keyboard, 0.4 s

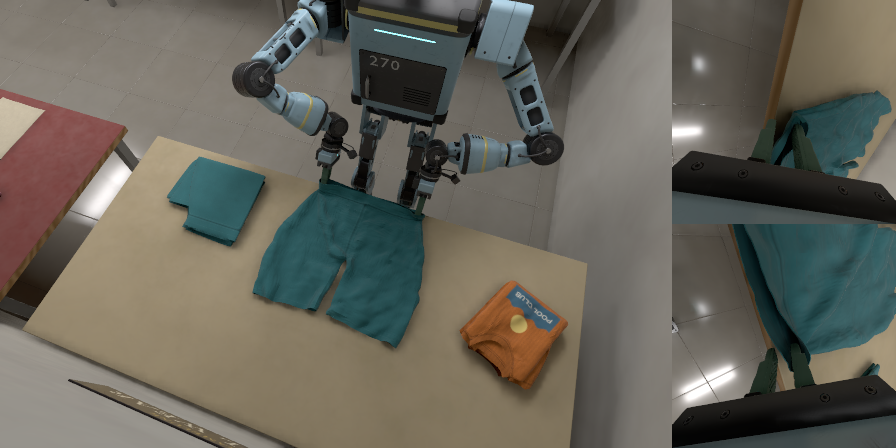R -73 1214 786, -19 83 -53, -28 -56 -78, 20. L 247 1216 667, -18 84 -52, -27 -55 -79, 24. Base. Camera 1239, -3 89 45, 100 3 0

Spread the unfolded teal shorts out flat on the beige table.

R> d4 r17 w12 L> d4 r17 w11
